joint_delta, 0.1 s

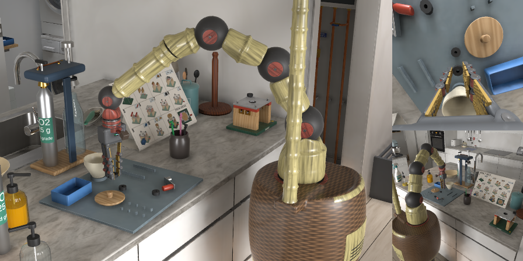R joints -29 27 27 75 0 50 40, 608 325 70, 0 0 -100, 19 98 0, 26. Torso joints 254. Base. Camera -794 1714 990, 56 -75 -36, -80 -60 0

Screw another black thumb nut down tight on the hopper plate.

R528459505534506504433490
